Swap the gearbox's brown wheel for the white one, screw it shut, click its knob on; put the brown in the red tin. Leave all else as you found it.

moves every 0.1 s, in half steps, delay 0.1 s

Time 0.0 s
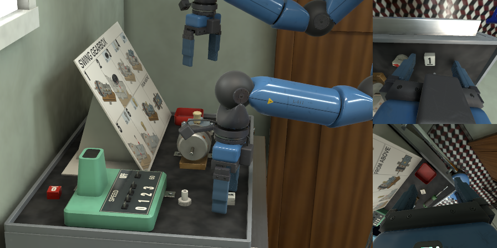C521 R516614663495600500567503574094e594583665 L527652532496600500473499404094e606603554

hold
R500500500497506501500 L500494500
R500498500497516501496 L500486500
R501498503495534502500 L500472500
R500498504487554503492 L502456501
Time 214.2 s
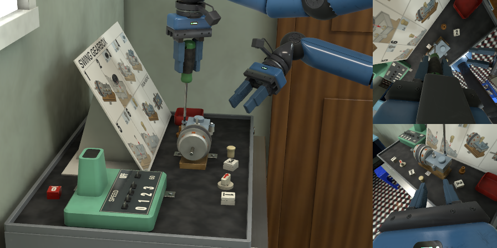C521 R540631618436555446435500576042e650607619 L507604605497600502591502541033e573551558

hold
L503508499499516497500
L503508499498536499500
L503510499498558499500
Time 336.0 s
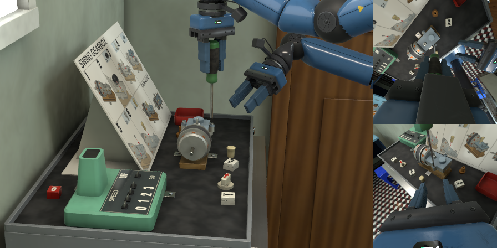C521 R540631618436554445435500576042e650607619 L522604605503600497591498542030e581563558

L504512497503618495500
L504512497503618495500
L504512497503616495500
L501510498503602495500
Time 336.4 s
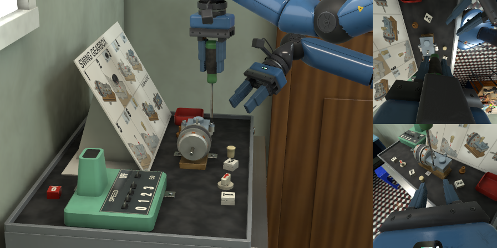C521 R540631618436554445435500576042e650607619 L522604605503600497589496455030e581563558

L500508500501584494500
L500506500500550496500
hold
hold
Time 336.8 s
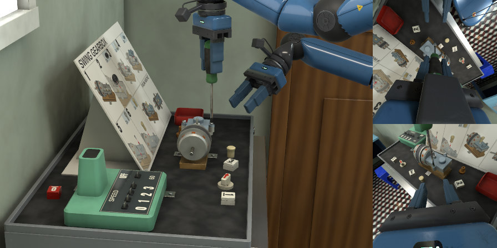C521 R540631618436554445435500576042e650607619 L522604605504600497548495413030e580562558

hold
L500498500501498498500
L500490500500492500500
L499488502498478499500
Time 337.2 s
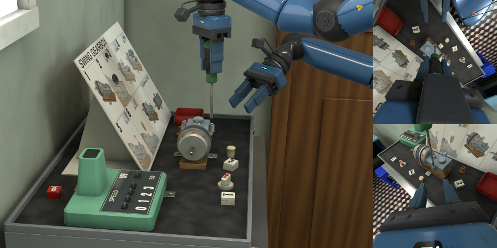C521 R540631618436554445435500576042e650607619 L522604605504600497549495413030e580562558

L501492503497462501500
L502496501496434503500
L502498501496406503500
L500498500496392503500
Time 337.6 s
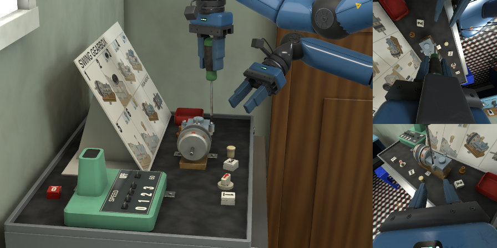C521 R540631619436554445435500576042e650607619 L522603605504600496574494433030e580561558

L498500499495386504500
L498500499495386504500
L499500502495386504500
L499498502495384504500
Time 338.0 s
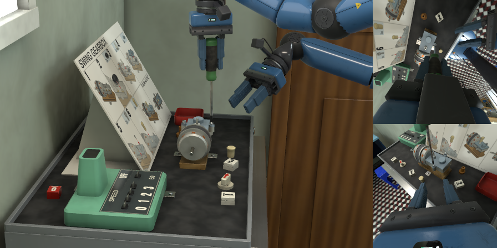C521 R540631618436554445435500576042e650607619 L521603605504600497597497523030e580561558

L500498500495384504500
L501498498495386504500
L501500498496386503500
L500500500496384503500
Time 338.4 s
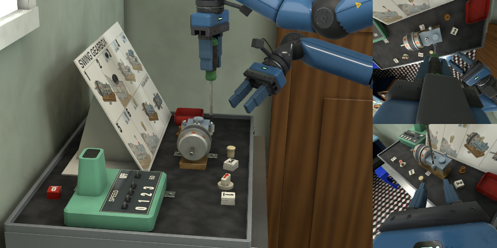C521 R540631619436554445435500576042e650607619 L521603606504600497544501590030e580561559

L498498499495384504500
L499498497495386504500
L501500498495386504500
L501500498495386504500
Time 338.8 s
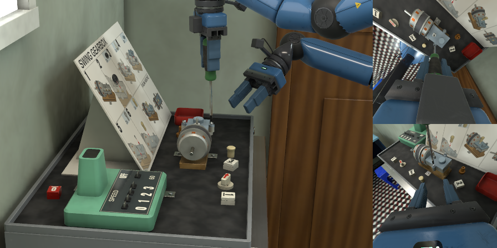C521 R540631619436554445435500576042e650607619 L521603605504600497458505590030e580561558

L503498499495384504500
L501498498495384504500
L500498500496386503500
L500498500496386503500
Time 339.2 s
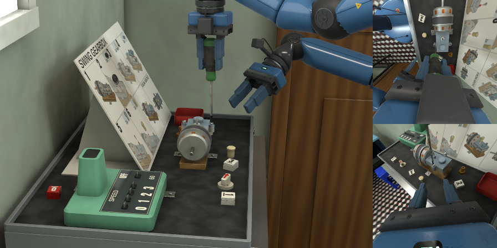C521 R540631619436554445435500576042e650607619 L521603605504600497403505524030e580561558

L503498499495386504500
L503500499495400504500
L503502499496418503500
L503508499497452501500
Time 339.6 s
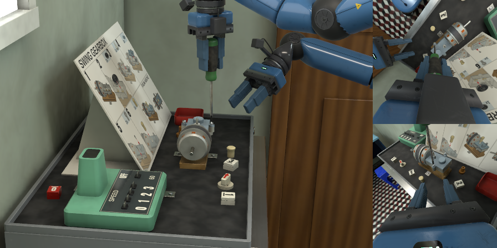C521 R540631619436554445435500576042e650607619 L521603605504600497416502446030e580561558

L501512498500488500500
L501510498500520500500
L504510497501544498500
L504512497502572496500
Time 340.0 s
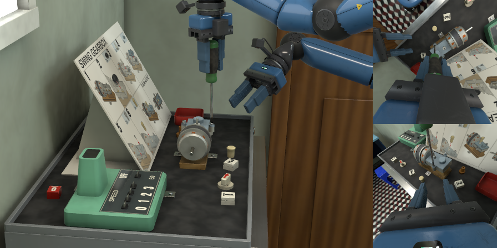C521 R540631618436554445435500576042e650607619 L521604605504600497417501444030e580562558

L502512496503596495500
L501512498503610495500
L501512498503616495500
L501512498503616495500
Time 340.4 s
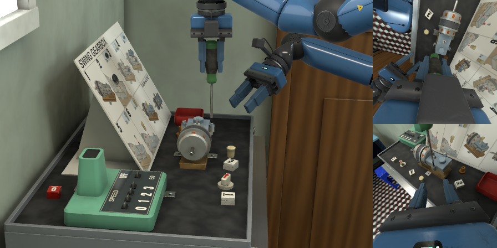C521 R540631618436554445435500576042e650607619 L521604605503600497401503515030e580562558

L501512498504616493500
L501512498504618493500
L503512499503618495500
L503512499503616495500
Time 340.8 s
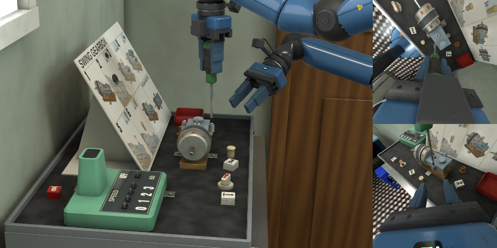C521 R540631618436554445435500576042e650607619 L521604605503600497450504586030e580562558

L503512499503616495500
L503512499504618493500
L503512499504618493500
L503512499503618495500
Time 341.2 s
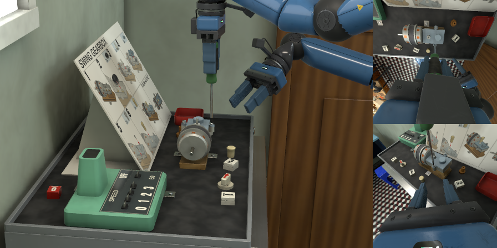C521 R540631618436554445435500576042e650607619 L521604605503600497535502594030e580562558

L504512497503616495500
L504512497503616495500
L504512497504618493500
L504512497504618493500
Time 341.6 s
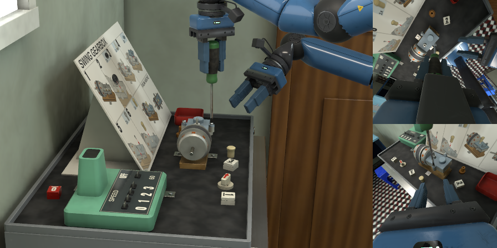C521 R540631618436554445435500576042e650607619 L522604605503600497595498532030e581563558

L504512497503618495500
L504512497503618495500
L504512497503614495500
L501510498503602495500
